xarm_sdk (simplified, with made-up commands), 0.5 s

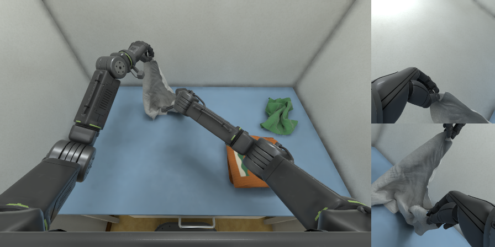R 639 27 941, 26 3 -97, 96 10 26, 0, tips 11 34 106, 18 44 106, 2 42 106, -11 38 102, -23 40 91. L 734 143 1110, 59 -27 -76, -69 31 -65, 0, tips 13 -35 103, 18 -47 105, 4 -47 104, -11 -42 102, -23 -44 92. Base. Head 0 54. Camera 128 1 1498, 58 0 -82, 0 -100 0
right.set_servo_cartesian([638.9, 26.6, 940.9, 164.9, -0.1, 96.2])
right.set_gripper_position(0)
right.move_thumb(11.0, 34.3, 105.7)
right.move_index(18.0, 43.9, 106.0)
right.move_middle(2.3, 42.0, 106.4)
right.move_ring(-10.9, 38.5, 101.7)
right.move_little(-23.4, 40.2, 91.4)
left.set_servo_cartesian([733.7, 143.0, 1110.1, -139.4, -0.2, -113.9])
left.set_gripper_position(0)
left.move_thumb(13.1, -35.0, 103.2)
left.move_index(18.1, -46.7, 105.0)
left.move_middle(3.9, -47.0, 104.5)
left.move_ring(-11.0, -42.1, 102.3)
left.move_little(-23.1, -44.1, 92.2)
base.move(0.0, 0.0, 0.0)
head.move(0.0, 54.5)

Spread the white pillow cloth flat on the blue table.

right.set_servo_cartesian([658.8, -2.1, 1016.6, 155.6, -0.3, 98.6])
right.move_thumb(14.1, 53.1, 99.9)
right.move_index(16.9, 32.9, 102.1)
right.move_middle(3.5, 35.6, 103.3)
right.move_ring(-10.9, 38.8, 102.1)
right.move_little(-23.3, 40.7, 91.4)
left.set_servo_cartesian([729.0, 174.7, 1143.0, -138.6, 0.1, -111.5])
left.move_thumb(14.3, -45.0, 99.1)
left.move_index(17.1, -39.6, 102.3)
left.move_middle(4.0, -44.3, 103.1)
left.move_ring(-11.0, -42.5, 102.3)
left.move_little(-23.0, -44.1, 92.2)
base.move(-0.1, -0.1, 0.0)
